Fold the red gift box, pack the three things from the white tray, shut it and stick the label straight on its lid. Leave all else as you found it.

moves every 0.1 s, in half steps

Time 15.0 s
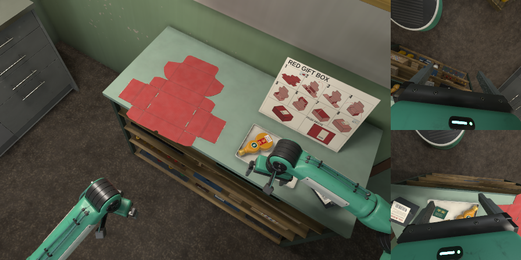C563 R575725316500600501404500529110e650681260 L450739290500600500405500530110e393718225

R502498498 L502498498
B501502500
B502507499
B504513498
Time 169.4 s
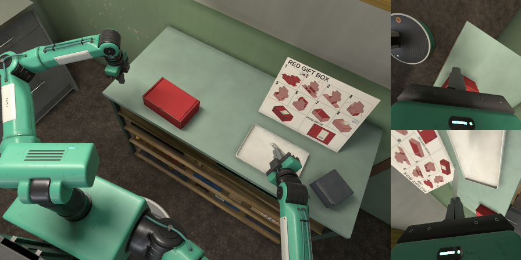C563 R589720340508549587449577461000e568691201 L439729420500600500525500597000e349697409

R411498561500492500500
R411500561500494500500
R411498561500494500500
R413498561500494500500
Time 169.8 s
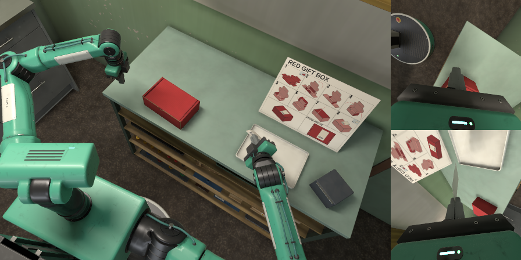C563 R570720354504549587451577458000e578700214 L439729420500600500525500597000e349697409

R413498561502492500500
R413500561502492500500
R411498561500492500500e534602631
R411498561500494500500e521584638
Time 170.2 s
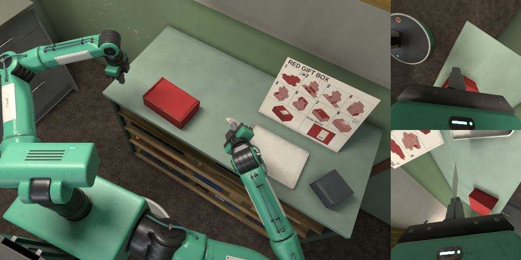C563 R552720368499549587453576456000e587722239 L439729420500600500525500597000e349697409

R409498561500494500500
R409500561500492500500
R411500561500492498500
R411500561500494498500
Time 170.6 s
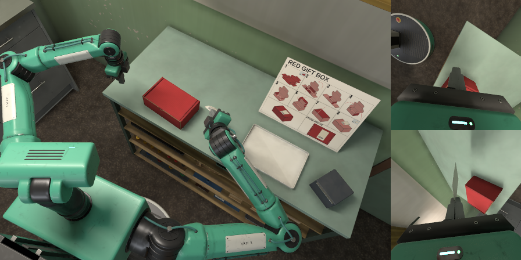C563 R530720383494549587456577453000e587735269 L439729420500600500525500597000e349697409

R413498559502494500500
R413498559502492500500
R413500559500492500500
R413500559500494500500
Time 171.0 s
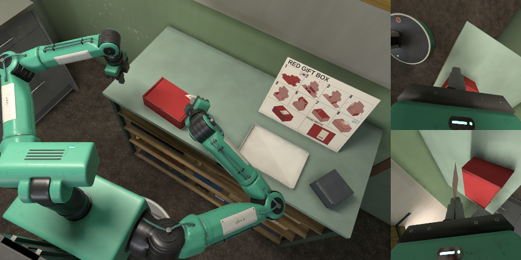C563 R511721397489549586458577451000e580740295 L438729420500600500525500597000e349697409

R413498559500494500500
R413498559500492500500
R417500556
R437510541502496500500
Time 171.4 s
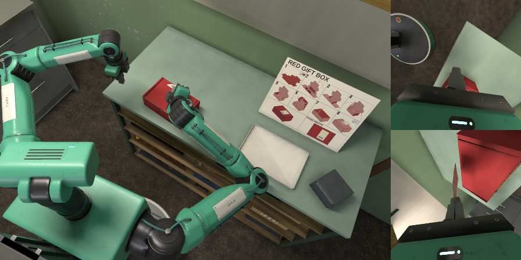C563 R493721410486549586460576449000e568741317 L438729420500600500525500597000e349697409

R458516527502496500500
R481512513
hold
R500498496500500500500
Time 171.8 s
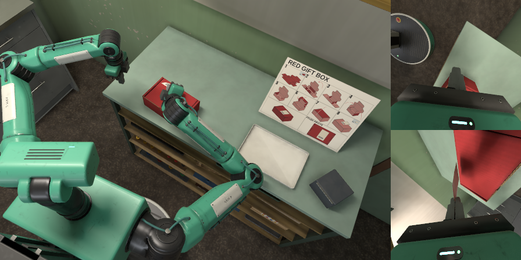C563 R489724413485549586461577449000e564743321 L438729420500600500525500597000e349697409

hold
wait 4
R502498498
hold
R502498498
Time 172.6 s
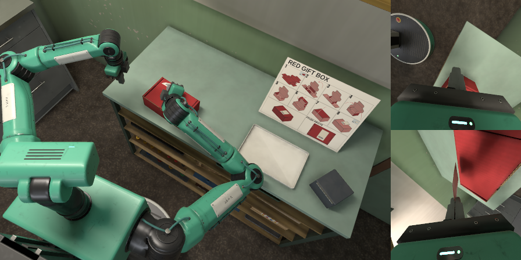C563 R490724413485549586461577449000e565743321 L438729420500600500525500597000e349697409

hold
hold
R498506498 L532502502498506500500
R496514500 L565506509494514498500
R498518500 L591508515492520495500
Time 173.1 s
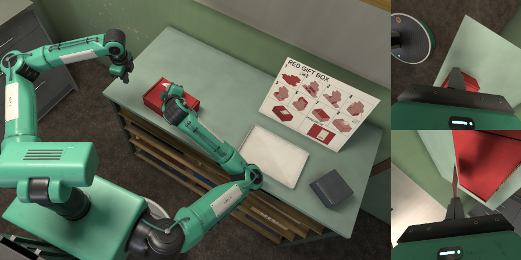C563 R489725413485549586461577449000e564744320 L443729421500600499529501596000e356698411

R498516500 L601510518492524495500e599506516
R498516498 L605510518492524495500e604502510
R496516496500502500500 L607508516490524493500e604502504
R493518489 L607510516490524493500
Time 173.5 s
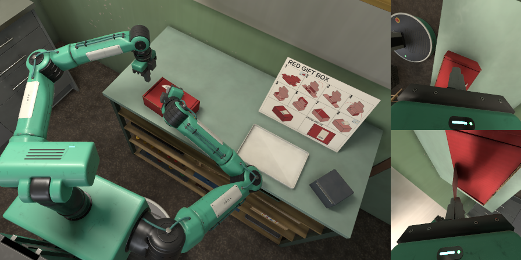C563 R489729413485549586461577449000e564746320 L465732425503600491545507589000e377698413

R489520483 L603510516492524495500
R487526481 L592512509494520496500
R487528483 L579512496496514496500
R487528485 L560516483498508496500
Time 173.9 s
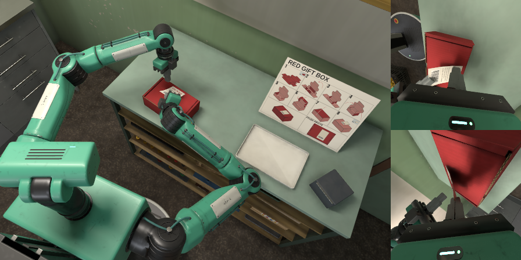C563 R487735410485549586460577450000e563750318 L488735428504599484560511580000e399700411

R489528487 L546516472500504498500
R493526491 L537518469
R496522494 L531516468e525502492
L518508479e516500495
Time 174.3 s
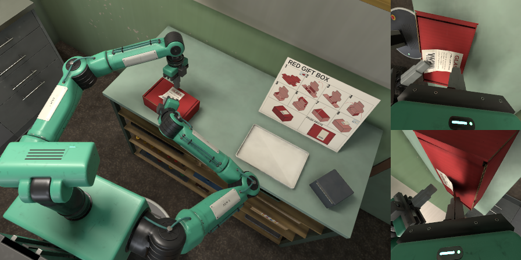C563 R485740408485549586460577449000e563754315 L496739423504599483561511579000e406702409

R498502498
hold
L496500500
R498498500
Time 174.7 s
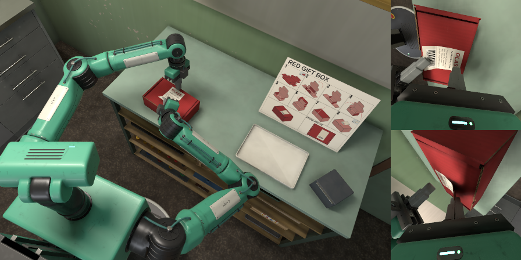C563 R485742408485549586460577449000e563754315 L498739421504599484561510579000e406702409

hold
hold
hold
hold
R496498502
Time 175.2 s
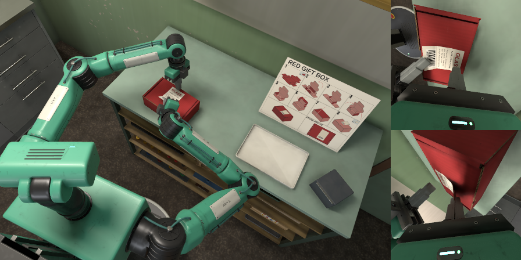C563 R485741408485549586460577449000e563754315 L498739421504599484561510579000e406702409

hold
hold
hold
L498524498
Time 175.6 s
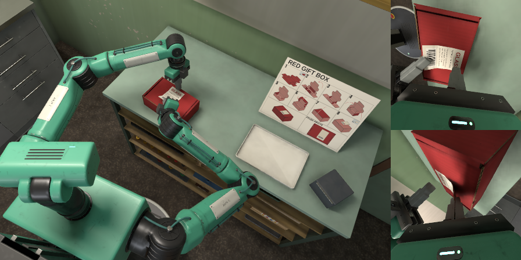C563 R485741408485549586460577449000e563754316 L498740421504599484561510579000e406702409

L498548498
L498544500
L498526500
L498510498
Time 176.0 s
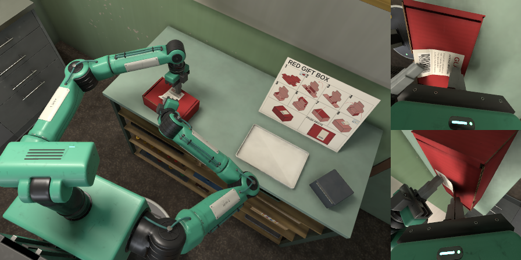C563 R485741408485549586460577450000e563754316 L498747421505599484561510579000e405706410

R498500498500498500512
hold
R498498498500500500500
hold
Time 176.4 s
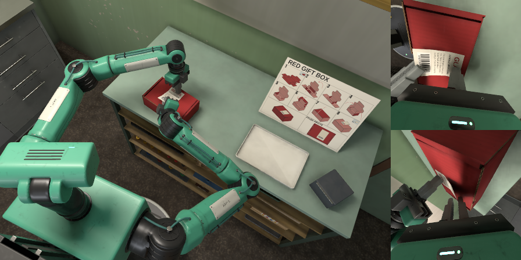C563 R485741408485549586460577449012e563754315 L498747421505599484561510579000e405706410

R496496496
R483490481
R477484464 L498506498
R500486454 L496496496
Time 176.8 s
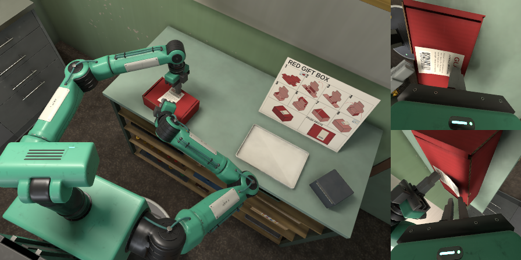C563 R482739403485549586460577449012e562754316 L498747421505599484561510579000e406706410

R532488450500500500505 L493484491502500498500
R561484441 L489486483504500496500
R577478434500500500508 L486494479504500496500
R589474445 L482502479504500496500e473498506
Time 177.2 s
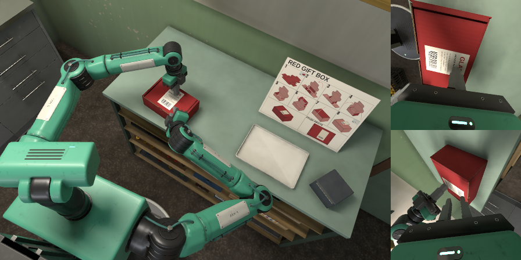C563 R496736390485549586460577449022e573751302 L496746418507599487561506579000e402706411

R593468461500500500505e560456396 L484504479506500494500e473500506
R599462470 L489510489504500496500e482508505
R597460471500500500504 L494512494
R582470476 L494498496500500500500
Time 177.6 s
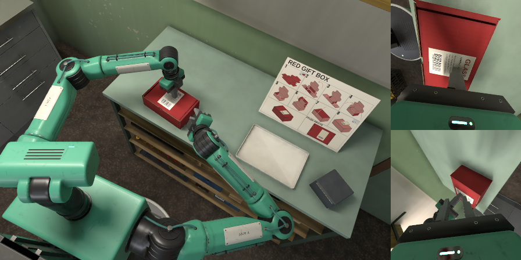C563 R518728384485549586460577449031e584740279 L494747416509599489561503579000e397706412

R564476483 L491484489502500498500
R535486491 L482486479
L472500468504500496500
L480514476
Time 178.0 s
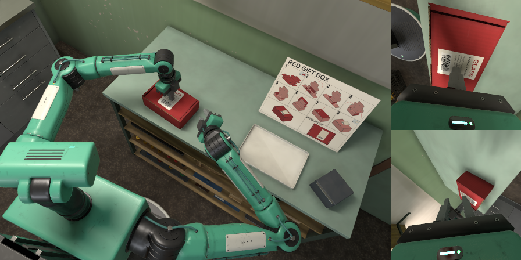C563 R524726382485549586460577449031e587736269 L490746411511599492561500579000e393706413

R496498502 L491518491
R498498500 L496498496
L493482491
L480484478
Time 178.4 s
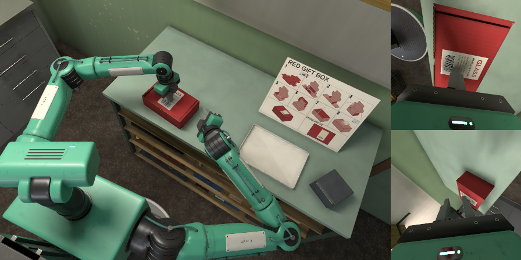C563 R524726382485549586460576449031e587736270 L489746410511599492561500579000e391707413

L470498468e478496502
L480514476
L493520491
L498512498
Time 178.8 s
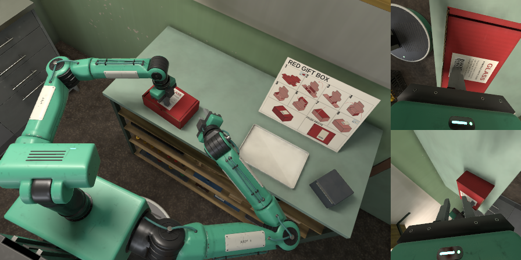C563 R524726382485549586460577449031e587737271 L486748405511599492561500579000e388707413

hold
hold
hold
L494478498
L488450499498500500511
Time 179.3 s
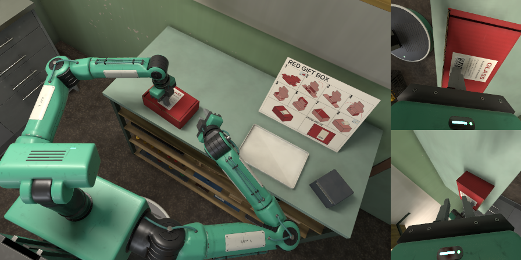C563 R524726382485549586460576449031e587737271 L485745405511599492561500579000e388706413

L467434517
L443440540500500500516
L428450555e442480501
L425456558500500500511e440482499
